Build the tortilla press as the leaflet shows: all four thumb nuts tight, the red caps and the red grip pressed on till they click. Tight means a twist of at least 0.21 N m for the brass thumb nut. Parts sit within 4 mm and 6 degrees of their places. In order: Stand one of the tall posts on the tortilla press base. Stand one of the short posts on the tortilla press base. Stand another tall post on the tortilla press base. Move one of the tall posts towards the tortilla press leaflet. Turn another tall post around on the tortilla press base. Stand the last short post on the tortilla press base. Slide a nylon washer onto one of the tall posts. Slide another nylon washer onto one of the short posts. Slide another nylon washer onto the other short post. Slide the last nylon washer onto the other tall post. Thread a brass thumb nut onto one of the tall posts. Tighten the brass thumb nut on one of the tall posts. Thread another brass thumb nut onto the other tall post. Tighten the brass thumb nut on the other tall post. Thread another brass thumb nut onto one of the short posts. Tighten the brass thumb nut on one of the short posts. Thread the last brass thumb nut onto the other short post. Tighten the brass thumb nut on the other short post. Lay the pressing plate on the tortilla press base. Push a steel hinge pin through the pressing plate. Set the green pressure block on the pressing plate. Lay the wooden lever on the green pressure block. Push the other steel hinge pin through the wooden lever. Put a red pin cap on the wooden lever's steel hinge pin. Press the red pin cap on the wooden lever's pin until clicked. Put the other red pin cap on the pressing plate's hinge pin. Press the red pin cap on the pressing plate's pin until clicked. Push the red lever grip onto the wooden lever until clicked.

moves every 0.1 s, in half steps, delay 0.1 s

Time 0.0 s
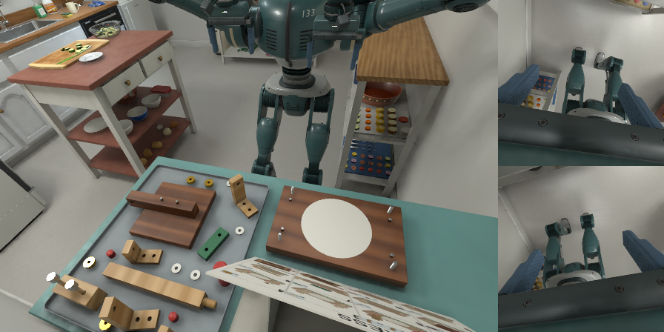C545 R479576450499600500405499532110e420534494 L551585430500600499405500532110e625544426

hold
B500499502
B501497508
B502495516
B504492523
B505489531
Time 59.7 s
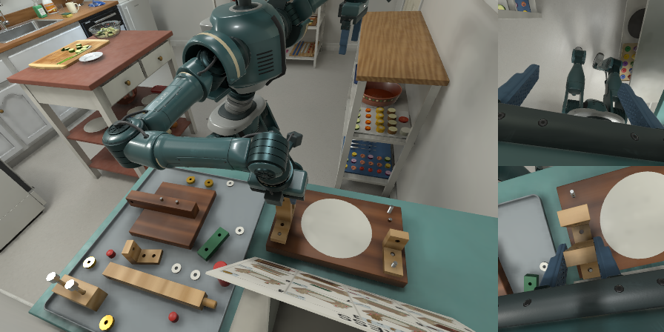C545 R508623341513594530594498466035e430579350 L574585465500600499445500416110e596543535

R500506504
R503506504
R501506503
R498506499
R498506499
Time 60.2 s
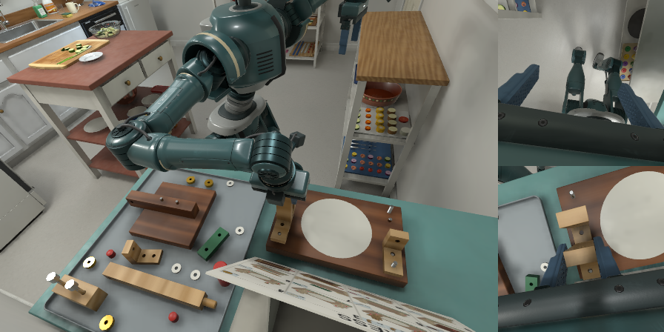C545 R508623341512594531594499465035e431580349 L574585465500600499445500416110e596543535

R501506498502502501500
R499506497502504501500
R499504497500502500500
hold
R498506499499498502500
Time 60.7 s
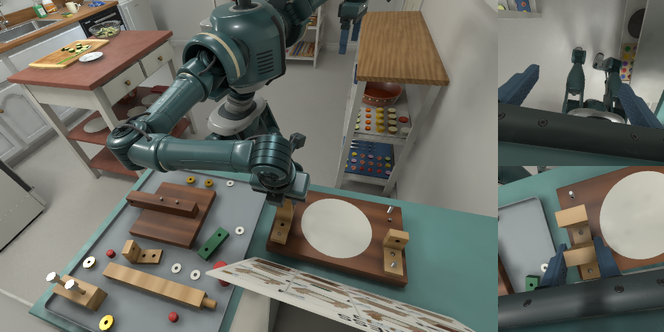C545 R508623340513594532594500465035e432580349 L574585465500600499445500416110e596544535

R497506496499496502500
R497506496499496502500
R496504498
R498504499497504501500
R498506499497508501500
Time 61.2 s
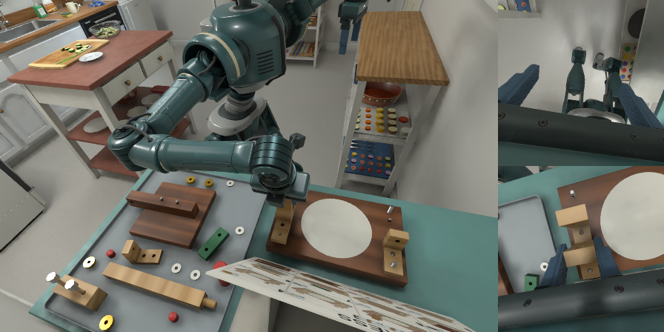C545 R508623340512594532594500465035e432580349 L574585465500600499445500416110e596543535

R498506499499502502500
R497506501499498502500
hold
R498504499500496500500
R500506500
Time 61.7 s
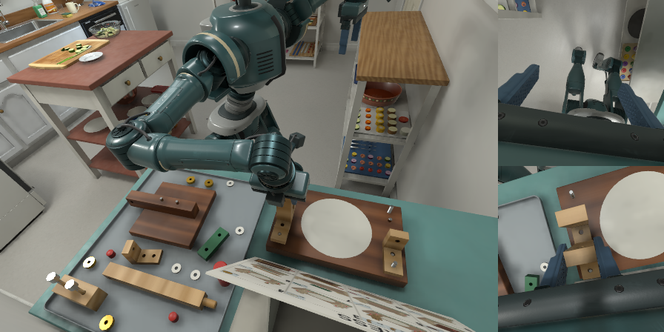C545 R508623340513594532594499466035e432580349 L574585465500600499445500416110e596543535

R500506500501502503500
R501504498499506502500
R501504498500506500500
R501506498500500500500
R499506497500496500500
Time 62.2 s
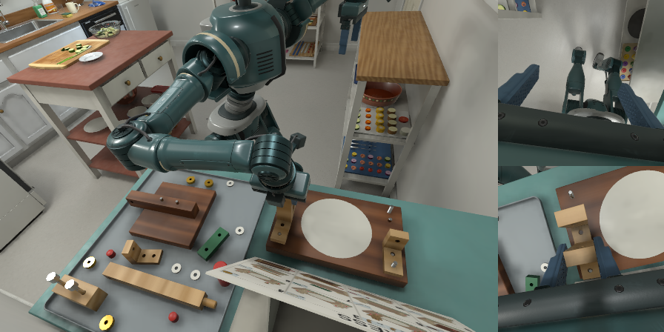C545 R508623340512594532594500465035e432581349 L574585465500600499445500416110e596543535

R499504497500494500500
R496504498499498502500
R496506498497504501500
R498506499497508501500
R496506498499502502500
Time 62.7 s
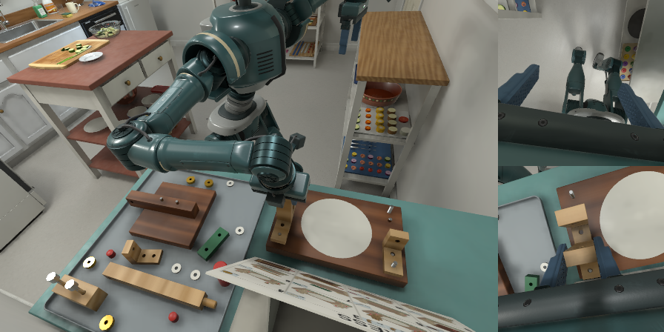C545 R508623340513594532593499464035e432580349 L574585465500600499445500416110e596543535

R496504500499496502500
hold
R496506503499496502500
hold
R499506502501504503500
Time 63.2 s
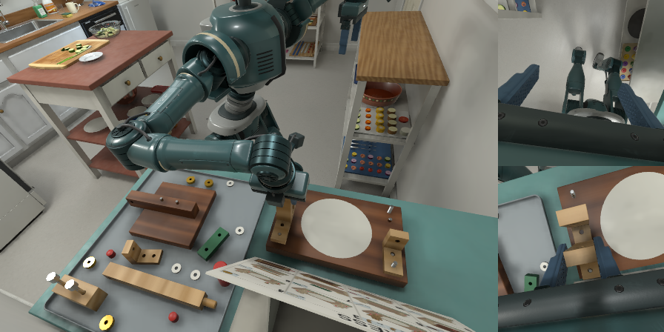C545 R508623340512594532594499467035e431580349 L574585465500600499445500416110e596543535

R502506501501508503500
hold
R501504503
hold
R502506501
hold
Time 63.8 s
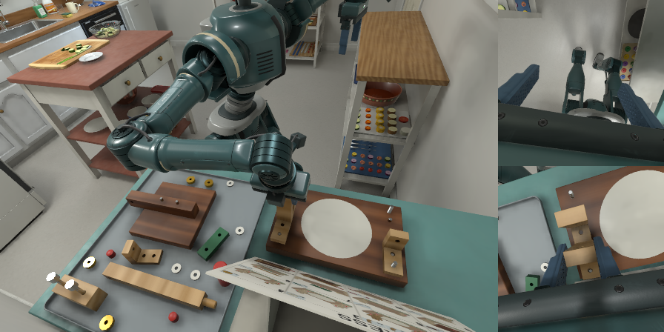C545 R508623340512594532593500464035e432581349 L574585465500600499445500416110e596543535

R501504498
R499504497
R499506497501500498500
R499506497500496500500
R497504496498494499500
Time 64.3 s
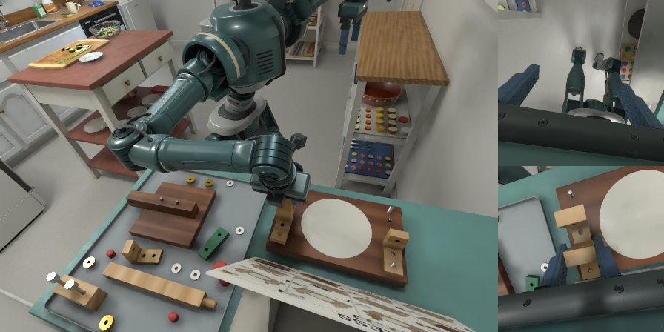C545 R508623340512594533594500465035e432581349 L574585465500600499445500416110e596543535

hold
R496506498497502501500
R496506498499506502500
R495504497499506502500
R496506500499500502500
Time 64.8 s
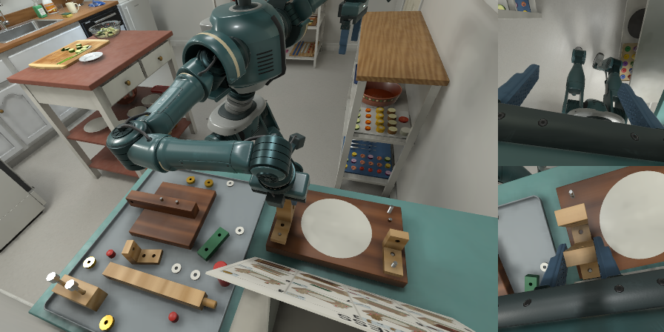C545 R508623340513594533593499464035e431580349 L574585465500600499445500416110e596543535

R495506502499496502500
R494506504
R495506502501496503500
R496506503500498504500
R500506504500504504500
